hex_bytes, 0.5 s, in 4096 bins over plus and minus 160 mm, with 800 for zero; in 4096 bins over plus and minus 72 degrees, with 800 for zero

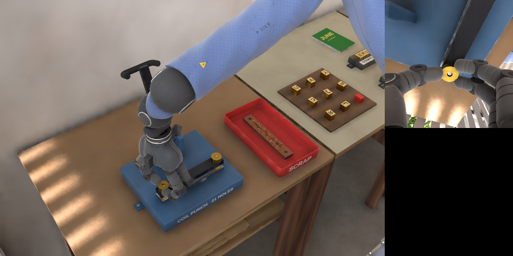R -81 895 684, 0 100 -1, 82 -1 -57, 17, tips 0 -21 158, 15 18 160, -15 20 161. Camera 1779, -1 71 71, 100 1 0

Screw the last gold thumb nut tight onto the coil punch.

80D8088037FE7FFDCEFD58007F280080080C806800800800
